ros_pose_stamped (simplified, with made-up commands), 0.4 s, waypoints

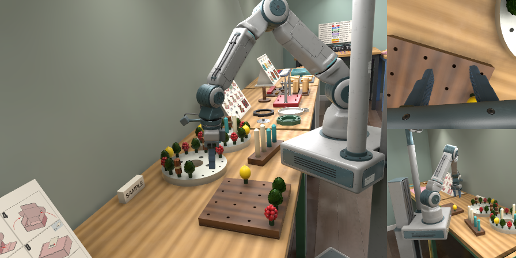R 211 494 146, 5 7 -100, 83 -55 0, 50. Base. Camera -548 968 559, 83 -46 -31, -52 -85 -12
pose: {position: {x: 0.2112, y: 0.4935, z: 0.1459}, orientation: {x: -0.881, y: -0.472, z: -0.038, w: 0.021}}
gripper: {position: 0.0504}
base: {forward: 0.0000, left: 0.0000, turn_left: 0.000}

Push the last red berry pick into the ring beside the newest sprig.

pose: {position: {x: 0.0586, y: 0.4847, z: 0.1395}, orientation: {x: -0.863, y: -0.503, z: -0.036, w: 0.021}}
base: {forward: -0.0001, left: 0.0000, turn_left: 0.000}
